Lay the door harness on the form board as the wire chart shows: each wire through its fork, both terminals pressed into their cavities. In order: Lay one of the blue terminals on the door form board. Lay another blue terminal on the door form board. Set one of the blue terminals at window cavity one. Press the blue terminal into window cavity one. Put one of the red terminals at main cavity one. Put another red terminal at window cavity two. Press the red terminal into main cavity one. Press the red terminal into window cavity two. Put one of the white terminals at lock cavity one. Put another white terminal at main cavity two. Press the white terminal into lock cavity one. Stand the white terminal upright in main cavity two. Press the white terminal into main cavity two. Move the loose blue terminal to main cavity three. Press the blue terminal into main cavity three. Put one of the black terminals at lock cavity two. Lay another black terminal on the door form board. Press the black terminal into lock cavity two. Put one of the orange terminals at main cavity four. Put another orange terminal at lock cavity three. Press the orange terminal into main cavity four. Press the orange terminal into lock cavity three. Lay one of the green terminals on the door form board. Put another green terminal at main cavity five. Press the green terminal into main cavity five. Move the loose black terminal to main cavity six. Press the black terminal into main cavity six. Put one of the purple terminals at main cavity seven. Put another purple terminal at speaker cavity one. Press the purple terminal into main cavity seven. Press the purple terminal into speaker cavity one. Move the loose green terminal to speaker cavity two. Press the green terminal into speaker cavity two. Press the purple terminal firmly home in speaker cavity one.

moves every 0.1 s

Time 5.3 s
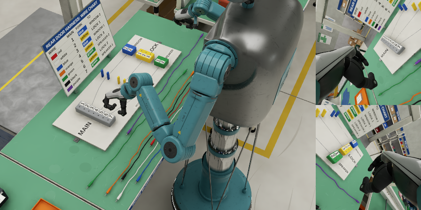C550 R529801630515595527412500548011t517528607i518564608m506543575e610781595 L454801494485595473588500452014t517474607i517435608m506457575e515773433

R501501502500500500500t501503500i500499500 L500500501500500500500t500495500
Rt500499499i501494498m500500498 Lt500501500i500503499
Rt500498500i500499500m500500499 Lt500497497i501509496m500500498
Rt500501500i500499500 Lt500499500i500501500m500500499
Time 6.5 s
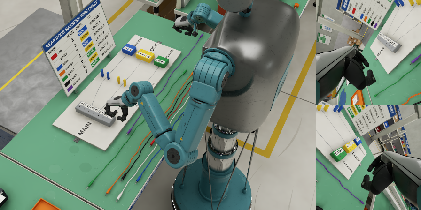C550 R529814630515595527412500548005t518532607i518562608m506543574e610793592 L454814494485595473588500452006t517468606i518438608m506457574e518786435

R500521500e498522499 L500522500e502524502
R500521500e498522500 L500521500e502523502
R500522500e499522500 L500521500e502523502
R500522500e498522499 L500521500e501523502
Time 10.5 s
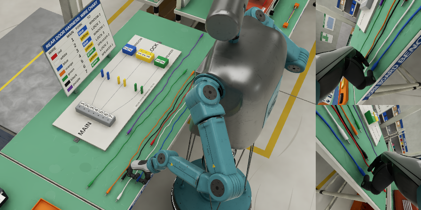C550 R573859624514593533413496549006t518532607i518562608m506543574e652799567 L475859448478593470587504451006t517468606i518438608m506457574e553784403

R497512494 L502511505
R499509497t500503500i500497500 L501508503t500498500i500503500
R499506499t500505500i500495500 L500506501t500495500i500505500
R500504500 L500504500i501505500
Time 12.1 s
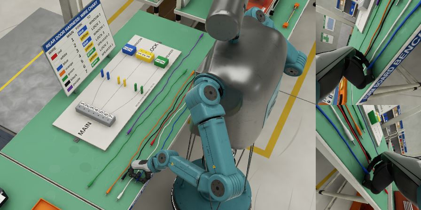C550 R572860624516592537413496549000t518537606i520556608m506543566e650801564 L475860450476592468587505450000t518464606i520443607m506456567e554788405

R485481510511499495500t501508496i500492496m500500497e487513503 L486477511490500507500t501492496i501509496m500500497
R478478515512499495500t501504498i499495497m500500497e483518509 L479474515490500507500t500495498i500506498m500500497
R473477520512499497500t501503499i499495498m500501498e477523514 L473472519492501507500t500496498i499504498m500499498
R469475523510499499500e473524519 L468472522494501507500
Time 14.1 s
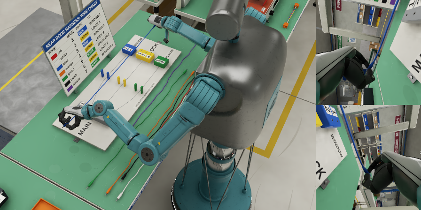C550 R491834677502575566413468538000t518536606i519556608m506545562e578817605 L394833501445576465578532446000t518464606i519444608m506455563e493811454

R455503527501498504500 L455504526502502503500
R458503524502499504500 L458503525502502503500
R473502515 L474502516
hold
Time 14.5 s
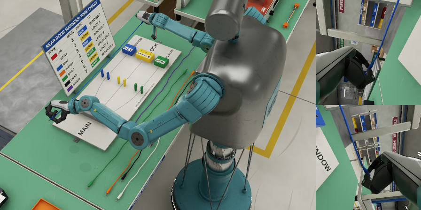C550 R477834685499574567414464537000t519536606i519556607m506545562e562809609 L379833510442575467576535446000t518464606i519444608m506455563e484805468

hold
R502501499500499500500t500508496i502492496 L501502499t499493496i501507496
Rt499505497i501495497 Lt499496498i501504498
Rt499504498i501496498
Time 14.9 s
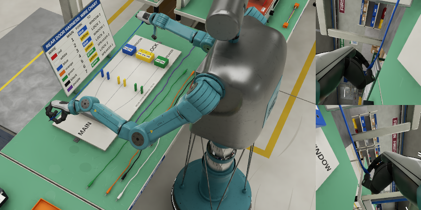C550 R477834685498574568414464536000t518536606i519556608m506545562e563809609 L379834510442575468576536445000t517464606i519444608m506455563e484805468

hold
hold
hold
hold
hold
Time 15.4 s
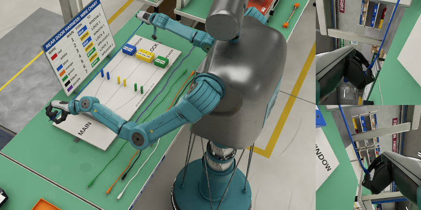C550 R477834685498574568414464536000t518536606i519556608m506545562e563809609 L380834510442575468576536445000t517464606i519444608m506455563e484805468

hold
hold
hold
hold
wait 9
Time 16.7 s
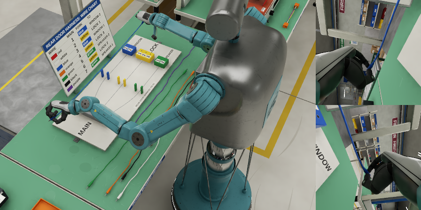C550 R477834685498574567414464536000t518536606i519556608m506545562e563809609 L380834510442575468576536445000t517464606i519444608m506455563e484805468

R500517502498500501500i501495497 L499517499502500499500t500495497i501505497
R501533502496499502500t500505498i501494497 L499534498503500498500i501506497
R501538502496499502500t500506497i501493496 L499538499504501497500t500494497
R501531502496500502500t500508496i501492495 L503530498504500498500t500492496i501508495
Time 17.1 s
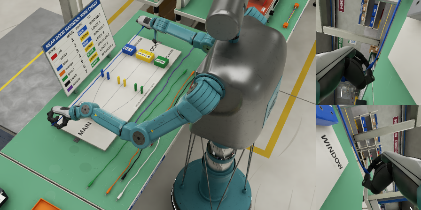C550 R477845685496577564414464537000t518536606i519556608m506545562e562809609 L379845509443577471576536446000t517464605i519444608m506455563e485806470

R501518501497500502500t500509495i501491494 L519518491503494497500t500491496i501509495
Rt501510495i502490494 L537508483501489496500t500492496i501508495e526521482
R500500499499500501500t501512494i502489493 L544501481501487496500t500494497i501507496e529522479
R499499498498500501500t501508496i502492495 L542501483501488496500t501492496i502508495
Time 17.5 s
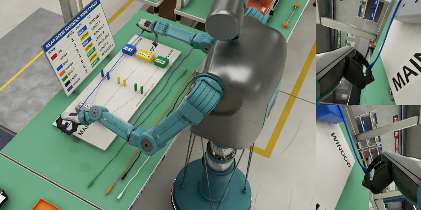C550 R477849685494578562415464538000t518537606i522556608m506545562e561809608 L392850504451581467584534458000t516464605i519444608m506455563e494813465

R497498496496500502500t500504498i498495496 L534501488501490495500t502491495i502509494
R495496494495500503500i496495496 L527501494502492495500t502490495i502510494
R494493491492499505500t502504498 L518502499503494494500t502488494i502512493
R493491489490499507500 L511503503504496493500t502489494i502511493
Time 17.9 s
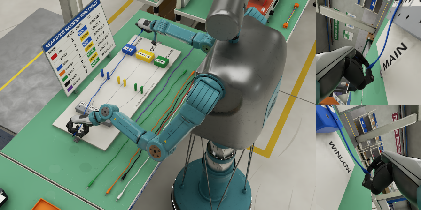C550 R475848682490583555417463541000t517536606i519556607m506545562e562809609 L404851501461585465591529469000t516464605i519444608m506455563e501817463

R492490488488500509500 L505502506505498493500t501494497i501507496
R492491488487501511500 L502503507505499493500t501495498i501506496
R492491489486501512500 L501503506504500493500
R492492490486501513500 L501503505504500494500
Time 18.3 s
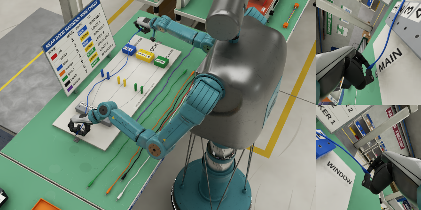C550 R472844677478589540423459549000t518536606i519556607m506545562e563810609 L406852503471591470594521472000t516464605i519444608m506455563e500817465

R493492492487501513500 L501503505504500495500
R493494492487501513500 L501504504503500495500
R493495492487501514500 L501504503503500496500
R493496491487502514500 L501504503503500496500
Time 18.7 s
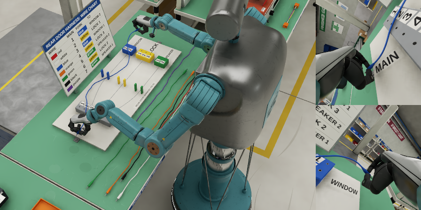C550 R468842673461589523432456558000t518536606i519556607m506545562e564810609 L407854505477594475595516473000t516464605i519444608m506455563e499816467

R493498490487503513500e504501500 L501503504503500496500
R492499489486503513500e505501502 L500503503502500496500
R492501489486503513500e503502499 L500502503502500497500
R492502488486503513500 L501503502501500497500
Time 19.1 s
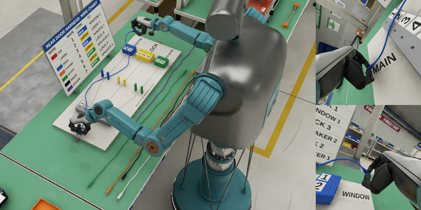C550 R464841668445583507443457570000t518536606i519556607m506545562e565811608 L407855507482596478596512474000t516464605i519444608m506455563e498816468

R491503487487503512500 L501503502501501497500
R492504487487503512500 L500503502501501498500
R492505487486504512500 L500502502501500498500
R492505486485504512500 L501502502501500498500
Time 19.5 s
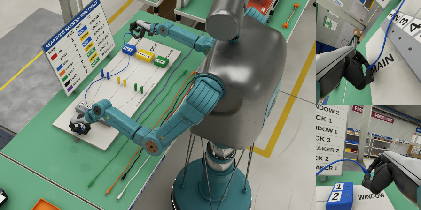C550 R460842662431573494454463581000t518536606i519556607m506545562e564812605 L408856508485597480596509473000t516464605i519444608m506455563e497815468

R493505487485503511500 L500502501501500498500
R493504488485503511500 L500502501
R493505489485502510500 L500502501500500499500
R493505489484501510500 L500502501500500499500
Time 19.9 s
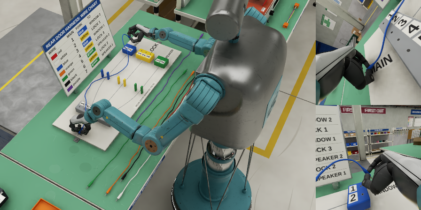C550 R457843656421558483463476590000t518536606i519556607m506545562e564813603 L408857508487597480596507473000t516464605i519444608m506455563e496815469

R493504490484501510500 L500501501
R494505490484500509500 L501501501500500499500
R494505491484500509500e500495510 L501502501
R495505493485500508500e497495506 L500502501500500499500
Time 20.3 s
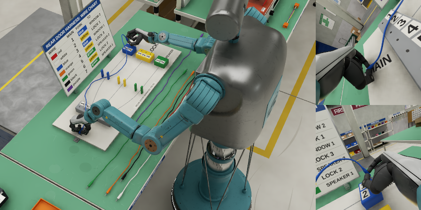C550 R454845651414542471465493594000t518536606i519556607m506545562e564811607 L408858509489597480596506473000t516464605i519444608m506455563e496815469

R497503495490500506500e497497502
hold
R500500500
hold
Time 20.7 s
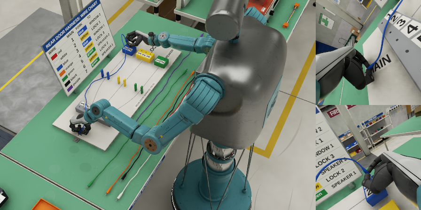C550 R453845650412535468466499594000t518536606i519556607m506545562e563811607 L408858509489597480596505473000t516464605i519444608m506455563e496814470

hold
R499501500
R499503500
R500505500
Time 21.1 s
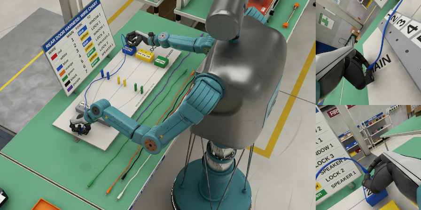C550 R453846650412535468466499594000t518536606i519556607m506545562e562810607 L408858509489597480596505473000t516464605i519444608m506455563e496814470

R500505500
R501504501499500503500
R502503501498500507500
R502503500497500509500t499507497i501493496
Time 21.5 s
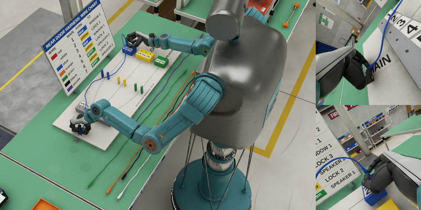C550 R453847650410530467466499594000t519536606i519556607m506545562e559810604 L408858509489597480596505473000t516464605i519444608m506455563e496814470

R502503500498500509500t499508496i502492495
R501503499499500506500t499510496i502491495
R501503499t500511495i502490494
Rt500512494i502488493
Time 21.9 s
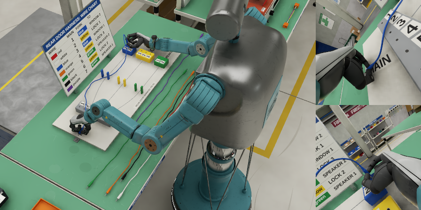C550 R453847650408521467466498594000t519537606i520556607m506545562e555808602 L408858509489597480596505473000t516464605i519444608m506455563e496814470

Rt500513493i502488492
hold
hold
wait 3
R500504500
